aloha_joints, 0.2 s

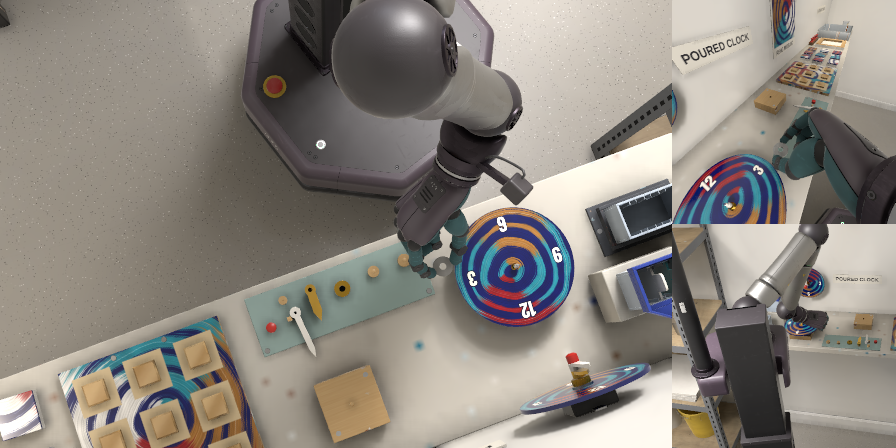R joints 50 63 25 127 35 -67 32, 418 -241 92, 57 -9 -81, -15 -99 0, 10, tips 15 30 125, 15 66 125, 6 44 67, -10 41 60, -21 41 54. Torso joints 859. Base. Camera 411 -420 1320, -10 8 -99, 61 79 1
[0.874, 1.092, 0.433, 2.219, 0.603, -1.161, 0.551, 0.10, 0.015, 0.030, 0.125, 0.015, 0.066, 0.125, 0.006, 0.044, 0.067, -0.010, 0.041, 0.060, -0.021, 0.041, 0.054, 0.859, 0.000, 0.000, 0.000]

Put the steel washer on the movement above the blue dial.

[0.737, 1.093, 0.545, 2.182, 0.797, -1.222, 0.494, 0.00, 0.015, 0.035, 0.124, 0.016, 0.062, 0.124, 0.006, 0.044, 0.067, -0.010, 0.041, 0.060, -0.021, 0.041, 0.054, 0.859, 0.000, 0.000, 0.000]
